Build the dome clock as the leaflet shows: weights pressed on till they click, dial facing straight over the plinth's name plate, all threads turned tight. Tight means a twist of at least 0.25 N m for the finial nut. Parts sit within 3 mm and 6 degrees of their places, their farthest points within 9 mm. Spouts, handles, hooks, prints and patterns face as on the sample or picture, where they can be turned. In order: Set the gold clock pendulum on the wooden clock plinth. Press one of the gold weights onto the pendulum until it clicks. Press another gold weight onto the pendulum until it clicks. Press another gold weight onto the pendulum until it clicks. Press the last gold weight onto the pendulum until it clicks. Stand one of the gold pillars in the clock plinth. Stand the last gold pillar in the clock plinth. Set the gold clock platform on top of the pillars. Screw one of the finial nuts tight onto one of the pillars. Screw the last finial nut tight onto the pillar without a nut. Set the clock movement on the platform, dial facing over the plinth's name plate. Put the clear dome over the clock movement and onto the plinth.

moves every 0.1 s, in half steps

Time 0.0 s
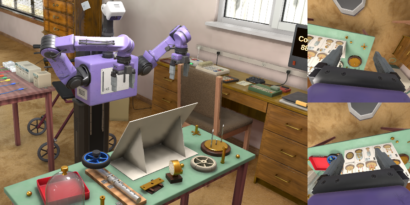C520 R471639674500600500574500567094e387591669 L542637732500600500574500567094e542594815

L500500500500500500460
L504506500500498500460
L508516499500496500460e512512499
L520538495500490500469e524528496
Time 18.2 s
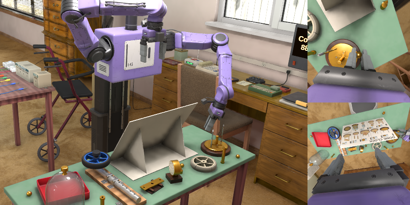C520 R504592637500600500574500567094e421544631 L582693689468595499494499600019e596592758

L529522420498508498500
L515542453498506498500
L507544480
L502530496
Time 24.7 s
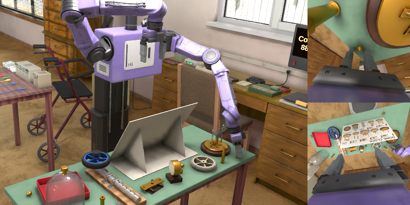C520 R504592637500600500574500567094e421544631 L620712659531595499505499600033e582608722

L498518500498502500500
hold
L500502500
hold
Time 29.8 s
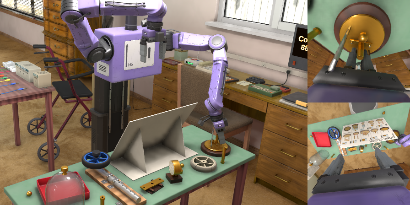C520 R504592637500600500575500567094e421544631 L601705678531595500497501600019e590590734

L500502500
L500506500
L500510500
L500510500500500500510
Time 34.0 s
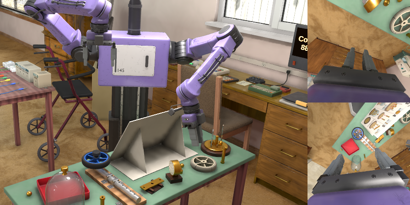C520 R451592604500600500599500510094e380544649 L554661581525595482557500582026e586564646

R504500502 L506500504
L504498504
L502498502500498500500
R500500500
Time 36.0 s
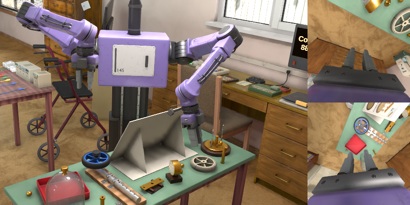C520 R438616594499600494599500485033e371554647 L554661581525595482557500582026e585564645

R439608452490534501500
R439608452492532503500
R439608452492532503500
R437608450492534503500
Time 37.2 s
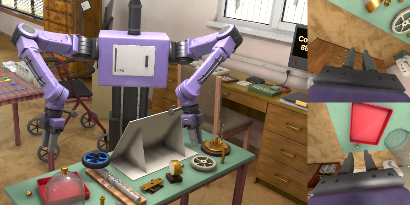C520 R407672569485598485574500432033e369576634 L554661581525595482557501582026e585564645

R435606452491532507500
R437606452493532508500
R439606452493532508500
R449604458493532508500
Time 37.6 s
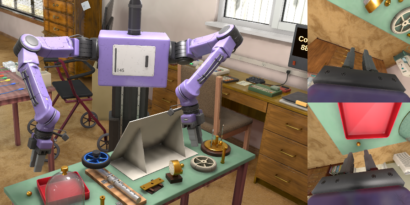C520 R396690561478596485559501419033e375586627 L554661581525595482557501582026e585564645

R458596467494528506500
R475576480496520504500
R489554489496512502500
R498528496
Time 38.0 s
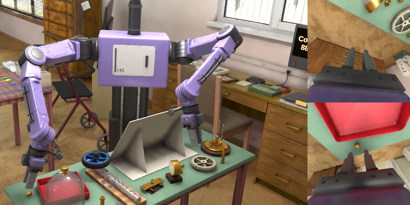C520 R390704557474595486548500412033e381596622 L554661581525595482557500582026e585564645

hold
hold
hold
R498508500
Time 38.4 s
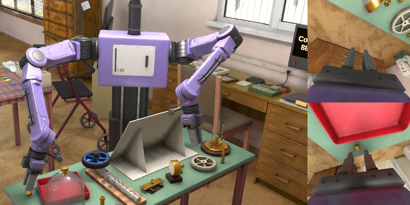C520 R390706557473595485547500412033e381597622 L554661581525595482557501582026e585564645

R496518500500500502500
R496534500
R498544502
R498542502
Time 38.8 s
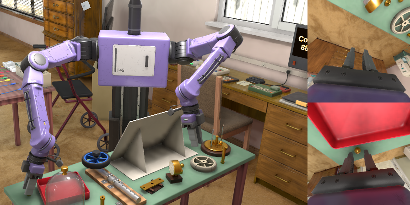C520 R389712557472595486547500412033e383600621 L554661581525595482557500582026e585564645

R500532500
R500518500
R500508500
hold
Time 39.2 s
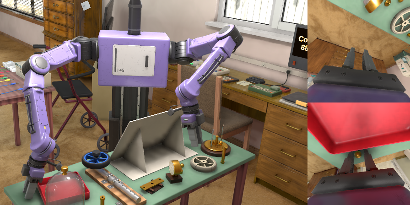C520 R389715557472595485547500412033e384603620 L554661581525595482557501582026e585564645

hold
R500500500500500500467
hold
hold
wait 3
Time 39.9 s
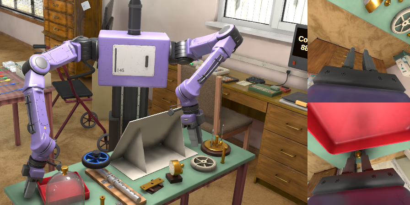C520 R389715557472595485547500412019e384603620 L554661581525595482557500582026e585564645

R500488500
R500472500
R500442500
R500418502
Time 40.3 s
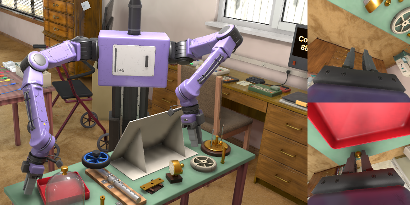C520 R389709556473595485547500412019e383600621 L554661581525595482557500582026e585564645

R500392500
R500380502
R500372500
R500370502
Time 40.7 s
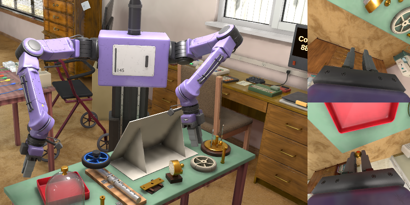C520 R389689556473595485547499412019e377588625 L554661581525595482557500582026e585564645

R500368500
R500368500
R500376500
R500388500
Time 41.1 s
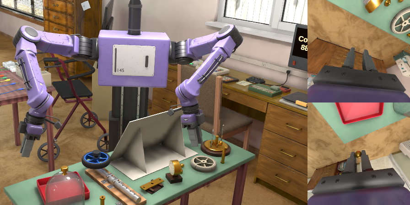C520 R389667557473595485547500412019e373576631 L554661581525595482557500582026e585564645

R500414500
R500440502
R500468502
R500486500
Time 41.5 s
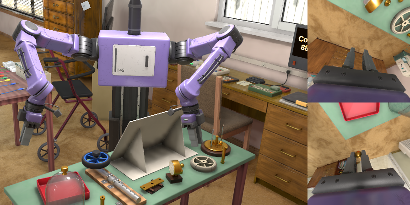C520 R389657557472595485547500412019e372571634 L554661581525595482557500582026e585564645

hold
hold
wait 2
B500500504
B500500511
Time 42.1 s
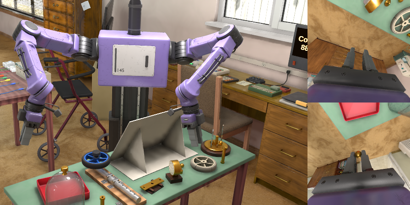C520 R390657556472595485547500412019e372571634 L554661581525595482556500583026e586564646

B500500520
B500500528
R504498500 L504500502 B500500536
B500500543
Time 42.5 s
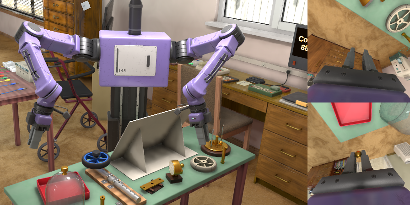C520 R402657550474595483554500416019e378571626 L564661587527595484550500587026e590564654

R504498500 B500500550
B500500556
L502500500 B500500562
R502500500 B500500567
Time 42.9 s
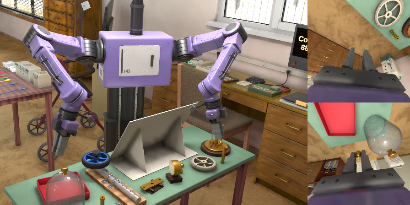C520 R429657539477595479567500426019e393571610 L582661603529595489535500594026e597564673

L502500502 B500500572
B500500576
R502498500 B500500579
B500500581
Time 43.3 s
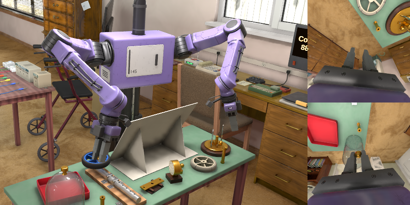C520 R468657532482595475582500443019e417571593 L603661629531595495513500599026e602564701

B500500583
L500500502 B500500585
B500500585
B501500584
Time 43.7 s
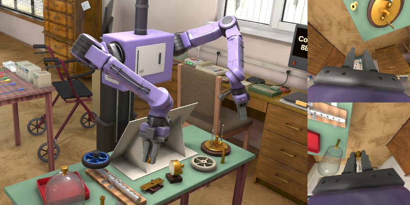C520 R512657535489595471594500465019e447571581 L618661662531595503488500599026e599564731

B501500582
B500500580
B500500577
B500500574
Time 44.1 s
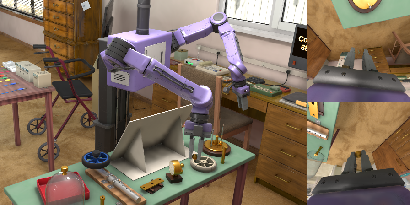C520 R552657547496595469599500488019e478571577 L625661696529595510465500594026e590564759

L500498500 B500500569
B500500564
R498500500 B500500557
B500500551
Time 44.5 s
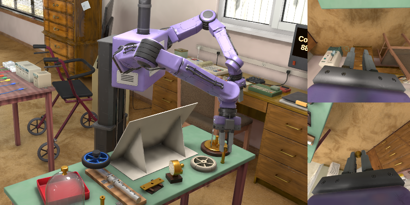C520 R581657565502595469600500508019e503571579 L625661725527595516447501585026e578564780

L498500498 B500500545
R498500498 B500500538
R498500498 B500500530
L500500498 B500500522
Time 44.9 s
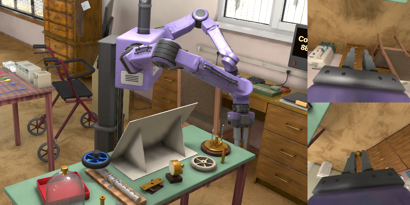C520 R597657577506595469598500519019e518571583 L621661742525595519438501578026e569564791

R498500498 B500500514
R496500496 L500498496
hold
hold
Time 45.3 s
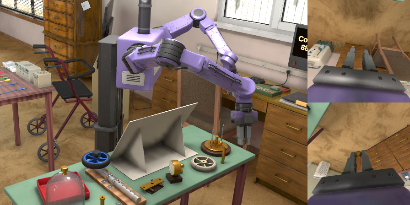C520 R600657580507595469598500522019e520571584 L621661745524595519436501577026e567564793

R500498500
hold
hold
R499500512
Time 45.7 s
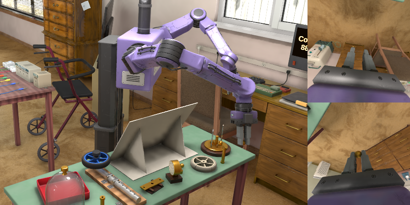C520 R600657580507595469598500522019e520571584 L621661745524595519436500577026e567564792

R496504528500502500500
R494506556
R490508584500504500500
R491508610500506500500
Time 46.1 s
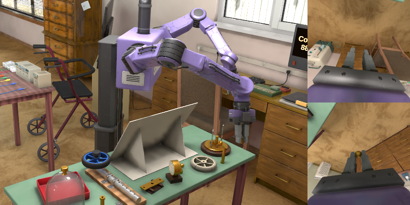C520 R599658587506595469598500520019e522570585 L621661744524595520436500577026e567564792

R488510623500506500500
R487510631500506500500
R487512631502506500500
R487512633502508500500
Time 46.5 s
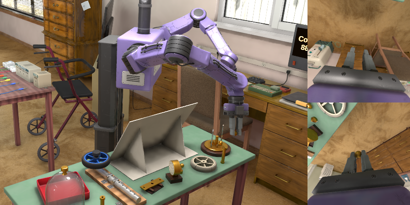C520 R597660609505595469599500517019e529568591 L621661745524595520436500577026e567564792

R487512633502508500500
R487512633500506500500
R489510632500506500500
R487512631500506500500
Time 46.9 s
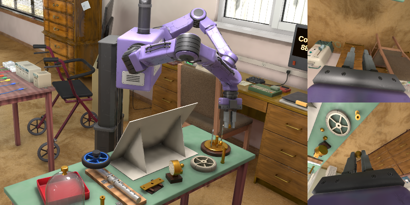C520 R595662631504595468599500512019e538568601 L621661745524595520436500577026e567564792

R487514631502508500500
R487526629502508500500
R490540624502508500500
R491564610502508500500
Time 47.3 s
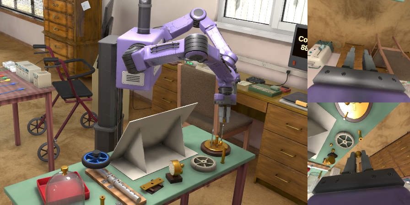C520 R593666653502595469600500508019e548571614 L621661745524595520436500577026e567564792

R490586592500508500500
R494606564500508498500
R495620540500508498500
R497620518502506498500
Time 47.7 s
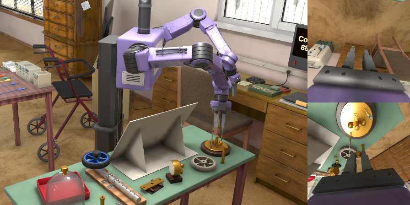C520 R592682666500595468600500503019e555582625 L621661745524595519436501577026e567564792

R498612506
R500586498
R500576496
R506504500500500502500
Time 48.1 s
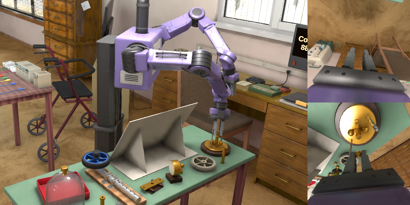C520 R591690667498595470600502501019e557589628 L619660744525595519436501577026e567564792

R510506501
hold
R508504497
L494492500
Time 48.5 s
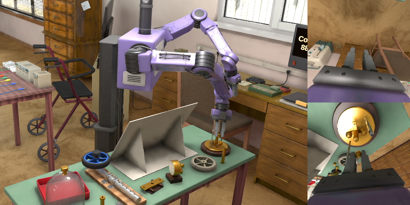C520 R593692668497595469600503501019e557590628 L621662745524595519436500577026e567564793

L494492498
R500498500500498498500
R505500508500496496500 L504502498
R505508512500494496500
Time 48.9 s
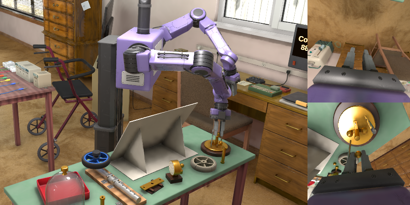C520 R593691668499595470600502502019e557589628 L621661744524595520436500577026e567564792

R503514516500492494500
R499526510
R500536506 L498500500
R500540502
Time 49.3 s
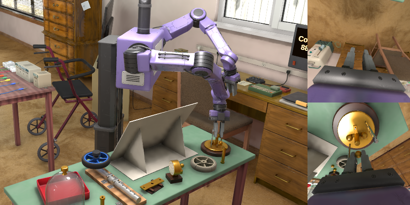C520 R593695670502595470600499505019e557591630 L620661744524595519436501577026e567564792

R502534500
R502522500
hold
R498504500
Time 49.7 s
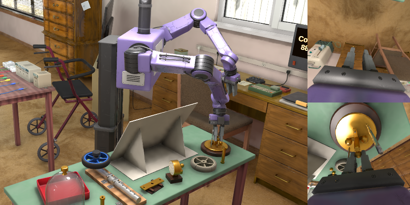C520 R593699670502595470600499505019e557595631 L621661744524595519436500577026e567564792

hold
hold
hold
R502510502498502500500
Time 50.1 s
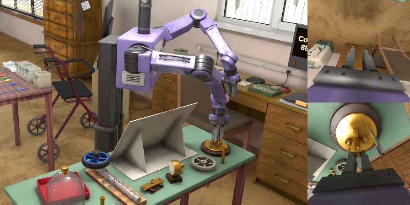C520 R593700670502595470600499505019e557595631 L621661744524595520436500577026e567564792

R502518504
R502526504498502502500
R502526502
R502526500
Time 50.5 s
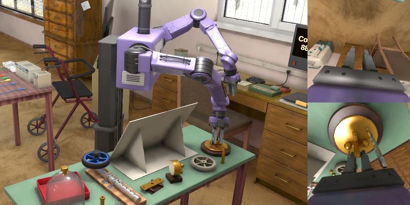C520 R594704671501595469600500504019e558598633 L621661745524595519436501577026e567564792

R500524500
R500524500
R498526500
R498526500
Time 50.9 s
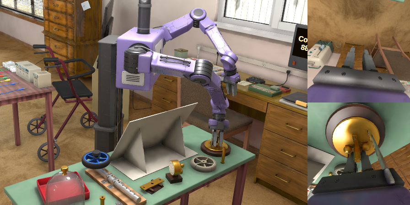C520 R594707671501595468600500504019e558601634 L620661744524595519436501577026e567564792

R500530500
L502502502
R500528500500500500500
R500520500
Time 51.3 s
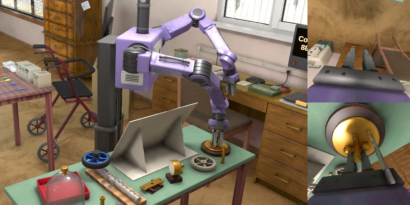C520 R594707671502595468600499504019e558601635 L620661745525595519436501577026e567564792

R500508500
R500498500
R500488500
R500486502
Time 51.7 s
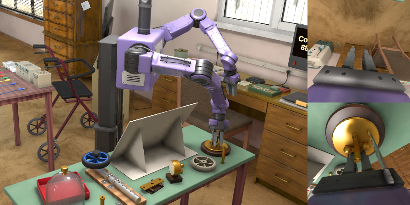C520 R594706671501595468600500504019e558600634 L621661745524595520436500577026e567564793

hold
R498492500 L498498498
hold
hold
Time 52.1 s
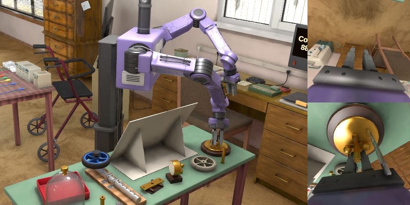C520 R594705671502595468600500504019e558599634 L621661745524595519436501577026e567564792

hold
hold
hold
R500502500
R500506500 L500500500
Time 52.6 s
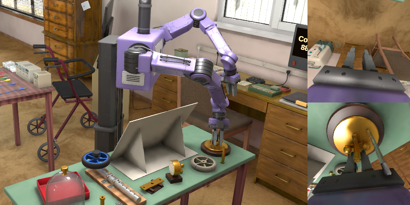C520 R594705671502595468600500504019e558599634 L621661745524595519436501577026e567564792

R500510500
R500510500500500500510
R500506500500500500507
hold
